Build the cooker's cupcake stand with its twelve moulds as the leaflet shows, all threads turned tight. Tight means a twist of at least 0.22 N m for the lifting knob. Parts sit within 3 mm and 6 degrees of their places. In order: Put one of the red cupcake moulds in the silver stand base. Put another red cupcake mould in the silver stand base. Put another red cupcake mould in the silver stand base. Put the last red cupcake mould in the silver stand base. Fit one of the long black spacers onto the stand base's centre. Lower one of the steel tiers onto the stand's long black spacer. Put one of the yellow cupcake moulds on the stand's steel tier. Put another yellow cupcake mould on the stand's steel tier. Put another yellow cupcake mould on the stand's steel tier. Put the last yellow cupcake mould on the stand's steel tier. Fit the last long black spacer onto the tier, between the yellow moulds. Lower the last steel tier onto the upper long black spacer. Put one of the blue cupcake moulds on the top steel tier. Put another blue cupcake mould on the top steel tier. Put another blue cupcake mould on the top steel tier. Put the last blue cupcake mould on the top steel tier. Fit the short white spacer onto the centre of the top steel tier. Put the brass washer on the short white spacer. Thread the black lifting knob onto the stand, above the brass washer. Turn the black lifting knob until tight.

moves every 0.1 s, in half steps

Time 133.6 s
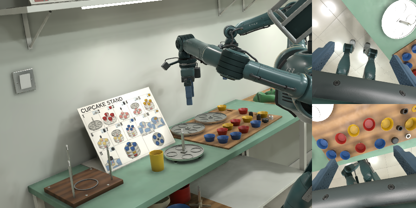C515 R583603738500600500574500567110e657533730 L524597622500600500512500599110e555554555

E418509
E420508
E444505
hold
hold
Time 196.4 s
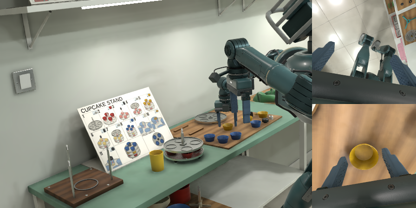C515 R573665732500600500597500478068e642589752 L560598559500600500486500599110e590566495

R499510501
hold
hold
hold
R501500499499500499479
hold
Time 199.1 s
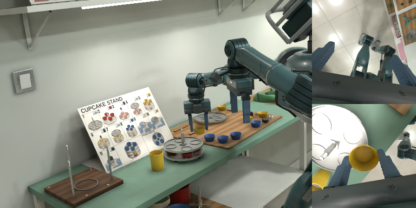C515 R533642660501600500600499499052e576597716 L560598559500600500486500599110e590566495

R422506457
R436518482499498501500
R462532496
R483532500
hold
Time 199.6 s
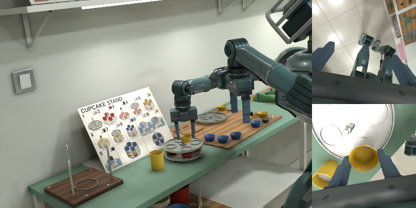C515 R517647651501600500600499503052e570598704 L560598559500600500486500599110e590566495

R499504501
hold
hold
hold
R501514501
R501528501
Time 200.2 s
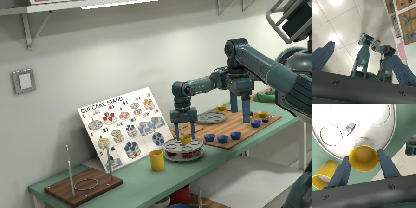C515 R517648651500600500600500503052e570598705 L560598559500600500486500599110e590566495

R501532501
R501526501
R500520500
R500514500
R500508500
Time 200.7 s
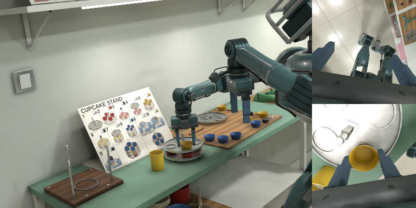C515 R517655651500600500600500503052e570601705 L560598559500600500486500599110e590566495

hold
hold
hold
R500500500500500500511
hold
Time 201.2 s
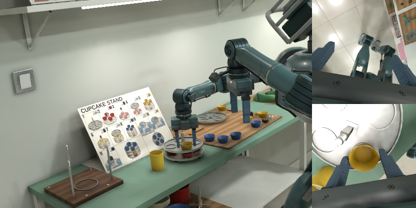C515 R517655651500600500600500503062e570602705 L560598559500600500486500599110e590566495

hold
hold
R500480500
R503444500
R527432510
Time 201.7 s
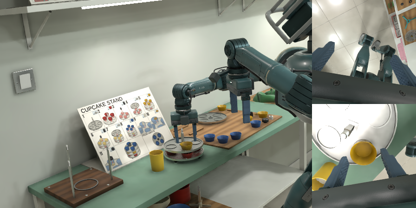C515 R518648652500600500600500503063e570599705 L560598559500600500486500599110e590566495

R569452524
R596480550
R597498579
R590506597501498499505
R584508606
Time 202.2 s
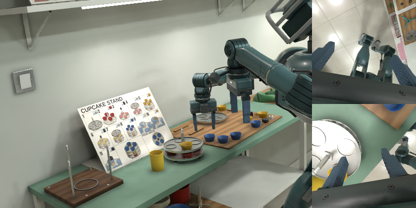C515 R541644670499600500600501504068e584598727 L560598559500600500486500599110e590566495

R580510610
R578510611
R578508611
R578506609
R578508609499498499500
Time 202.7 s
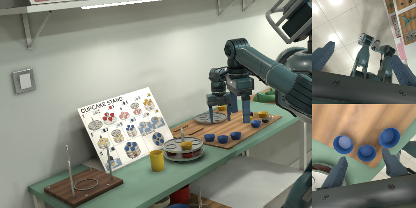C515 R560646697500600500600500504068e615595748 L560598559500600500486500599110e590566495

R577508610
R577508610
R575506609
R575506609
R575506609e612462484
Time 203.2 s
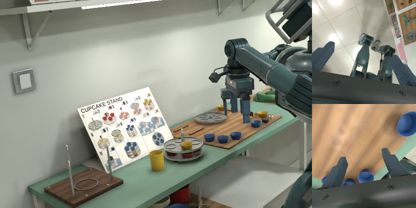C515 R581647726500600500600500505068e651584752 L560598559500600500486500599110e590566495

R575508606e597464475
R571508601499498499500e582468474
R566510593e561472476
R554516579e541484481
R541526558
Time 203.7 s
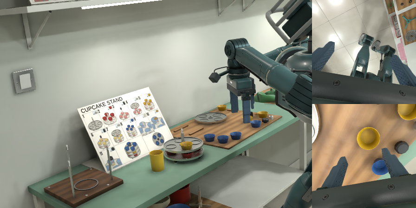C515 R600651754500600500600500505068e671576746 L560598559500600500486500599110e590566495

R524532535
R511530517
hold
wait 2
R500500500
R500502500
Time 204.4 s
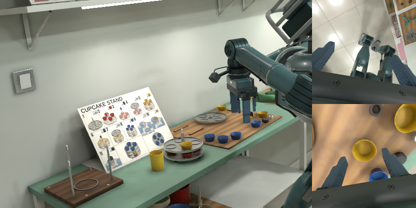C515 R602656757500600500600500505068e672575745 L560598559500600500486500599110e590566495

R500518500
R499532499
R500538497
R501534499
R500526500
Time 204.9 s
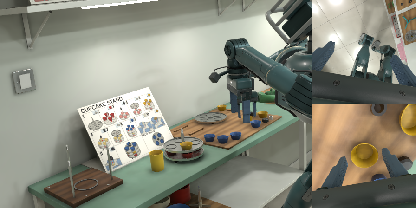C515 R602662757501600500600499506068e669576746 L560598559500600500486500599110e590566495

R500518500
R500510500
hold
hold
hold
R500500500500500503479
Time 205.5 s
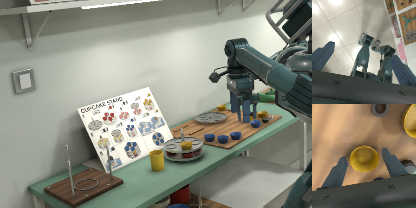C515 R602665757500600500600500506068e668576747 L560598559500600500486500599110e590566495

hold
R500500500500500500500
hold
hold
hold
R499480499500500500495
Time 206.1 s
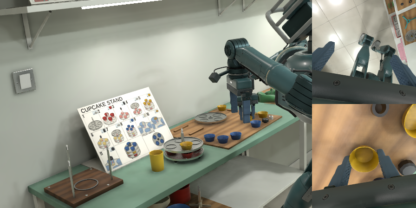C515 R602665757500600500600500506051e669576747 L560598559500600500486500599110e590566495

R499446499
R482426485e517502494
R453430459
R423448435
R408472423
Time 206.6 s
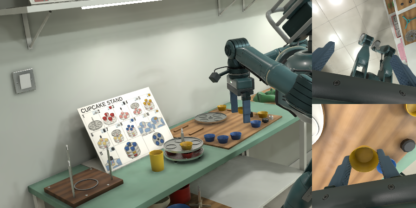C515 R593650749500600500600500505051e666578748 L560598559500600500486500599110e590566495

R402486417500502500500
R401490416
R401488416
R401488416
R401490416500502500500
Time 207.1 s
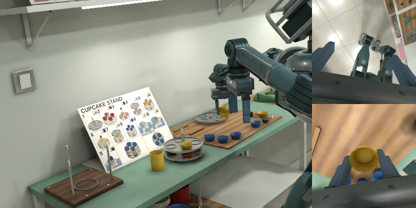C515 R566647726500600500600500504051e637589752 L560598559500600500486500599110e590566495

R399490414
R399490414e373520467
R401488416501500501500e380516457
R401488416e381512444
R402490414
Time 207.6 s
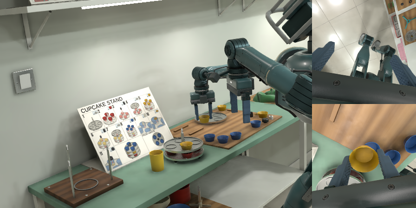C515 R539644703501600500600499503051e603595742 L560598559500600500486500599110e590566495

R402490417
R406490418500502503500
R415494427
R428504440
R446516455
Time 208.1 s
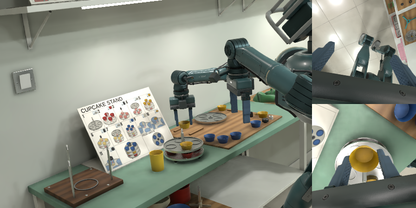C515 R516642682500600500600500502051e579595722 L560598559500600500486500599110e590566495

R466528472
R483528489
R494516497
hold
R500500500
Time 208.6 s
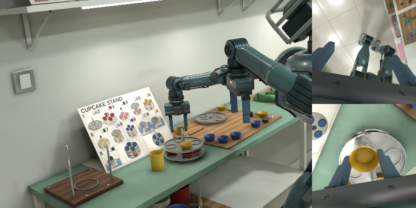C515 R511647679500600500600500502051e576597717 L560598559500600500486500599110e590566495

hold
R500508500
R499522501
R500530503
R500530503
R500524500
